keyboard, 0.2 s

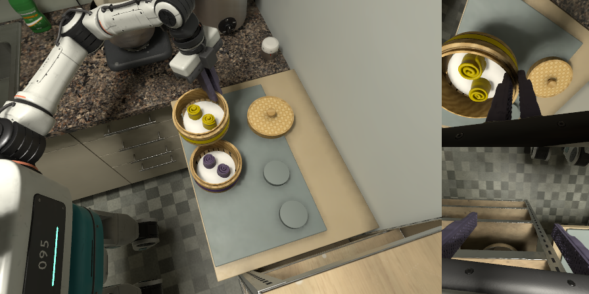R -67 555 -201, 0 100 0, -18 0 98, 128. L -34 578 421, 24 97 -8, 56 -8 82, 11. Camera 754, -3 91 41, 100 3 0

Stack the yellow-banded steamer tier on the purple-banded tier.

L> d10 f3 s45 i2 l1 x10
